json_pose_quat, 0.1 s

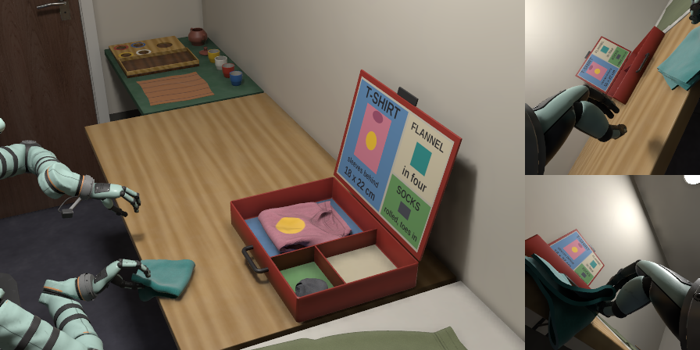R 502 -99 829, 88 -22 -41, 40 -10 91, 27, tips 13 17 105, 17 55 105, 3 57 105. L 527 127 877, 50 0 -86, -81 34 -47, 22, tips 13 -22 104, 18 -57 106, 3 -57 105. Base. Camera 291 -1420 1882, 32 80 -51, 92 -38 -2
{"right": {"position": [0.502, -0.099, 0.829], "rotation": [0.427, 0.663, 0.517, 0.332], "gripper": 0.027, "thumb": [0.013, 0.017, 0.105], "index": [0.017, 0.055, 0.105], "middle": [0.003, 0.057, 0.105]}, "left": {"position": [0.527, 0.127, 0.877], "rotation": [0.215, -0.553, 0.791, -0.149], "gripper": 0.022, "thumb": [0.013, -0.022, 0.104], "index": [0.018, -0.057, 0.106], "middle": [0.003, -0.057, 0.105]}, "base": [0.000, 0.000, 0.000]}

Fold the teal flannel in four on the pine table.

{"right": {"position": [0.501, -0.099, 0.830], "rotation": [0.428, 0.663, 0.517, 0.332], "gripper": 0.018, "thumb": [0.013, 0.022, 0.105], "index": [0.017, 0.051, 0.105], "middle": [0.003, 0.052, 0.105]}, "left": {"thumb": [0.013, -0.021, 0.104], "middle": [0.003, -0.058, 0.105]}}
